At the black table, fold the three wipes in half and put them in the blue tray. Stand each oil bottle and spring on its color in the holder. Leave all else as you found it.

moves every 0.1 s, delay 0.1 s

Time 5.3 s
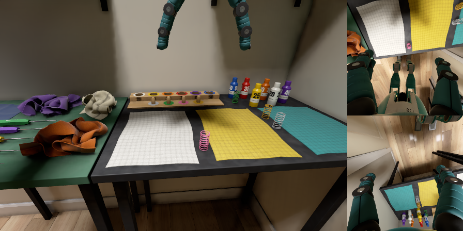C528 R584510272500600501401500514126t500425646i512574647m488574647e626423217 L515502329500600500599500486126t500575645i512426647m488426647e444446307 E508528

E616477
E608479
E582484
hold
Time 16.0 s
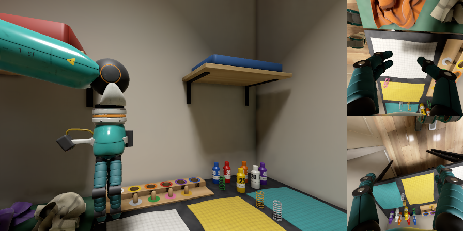C500 R571526293500600501401500490126t500425646i512574647m488574647e626439249 L471545326500600500469500595052t500535645i512466647m488466647e409471288 E494500

R503499504501504501500
R505498507502506502500
R506497510502509503500
R508497512502512504500e509511494
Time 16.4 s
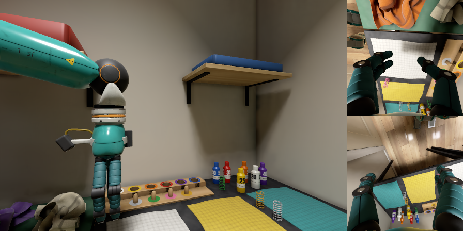C500 R573526295498600502400498495126t500425646i512574647m488574647e627441248 L471545326500600500469500595052t500535645i512466647m488466647e409471288 E494500

R509498514502515505500e511513493
R509499516503517506500e513518494
R509500517502518507500e514523495
R509501518501519508500e513527498
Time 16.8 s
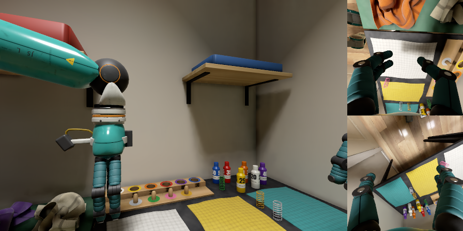C500 R576525301491599506402490517126t500425646i512574647m488574647e632447246 L471545326500600500469500595052t500535645i512466647m488466647e409470288 E494500

R507504519500520508500e512530501
R504506520499520509500e511532504
R500509521497520510500e508536510 L500501499
R495511522496520510500e505537514
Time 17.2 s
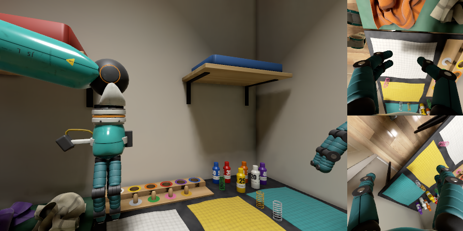C500 R579526309481598510413478545126t500425646i512574647m488574647e638461246 L471545326500600500469500595052t500535645i512466647m488466647e409471288 E494500

R490515521494519510500e501538519
R484515521493517509500e497536523 Le500501500
R477516522492515508500e492535528
R471517521491514507500e487532532
